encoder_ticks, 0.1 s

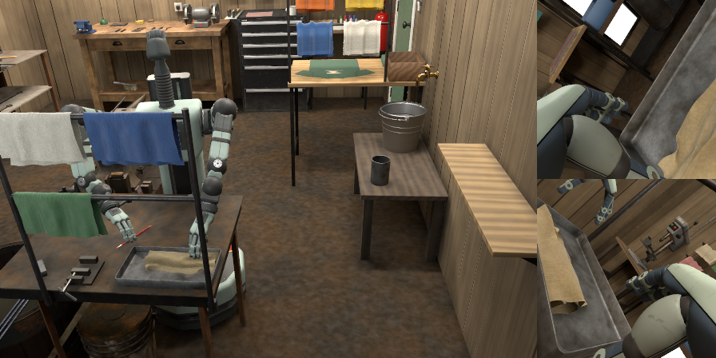R joints 126 15 3 111 -37 29 -54, 570 -110 809, 39 26 -89, 74 48 46, 81, tips 13 -10 103, 17 88 105, 3 90 105, -11 90 103. L joints 123 7 13 78 -4 -7 -27, 666 135 818, 9 -3 -100, -91 40 -10, 81, tips 13 9 104, 18 -86 105, 3 -89 105, -10 -88 102. Torso joints 591. Base. Camera 1912 309 1724, -88 4 -47, 7 100 -4
3487,2219,2084,3307,1624,2382,1437,81,13,-10,103,17,88,105,3,90,105,-11,90,103,3450,2133,2192,2932,2005,1963,1746,81,13,9,104,18,-86,105,3,-89,105,-10,-88,102,591,0,0,2048

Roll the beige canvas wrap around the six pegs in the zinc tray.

3487,2219,2084,3307,1624,2382,1437,81,13,-11,103,17,89,105,3,90,105,-11,90,103,3455,2133,2191,2946,2009,1973,1750,76,13,6,105,18,-85,105,3,-87,105,-10,-85,102,591,0,0,2048
